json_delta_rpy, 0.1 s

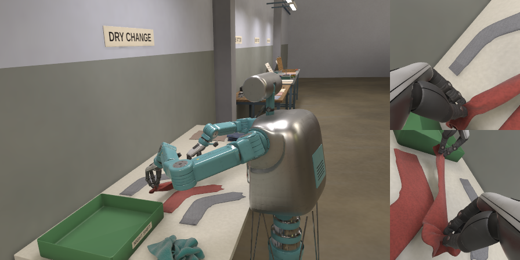R 502 38 900, -1 0 -100, 69 72 0, 0, tips 16 38 125, 23 51 126, 5 50 126. L 557 309 899, 0 0 -100, -100 -4 0, 0, tips 16 -37 126, 22 -52 126, 4 -50 125. Base. Camera -391 1314 1539, 55 -79 -26, -83 -56 -5

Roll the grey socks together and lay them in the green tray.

{"right": {"position": {"x": -6.6, "y": -0.4, "z": 0.6}, "grip": 0.01}, "left": {"position": {"x": -5.5, "y": -0.2, "z": -0.1}}}
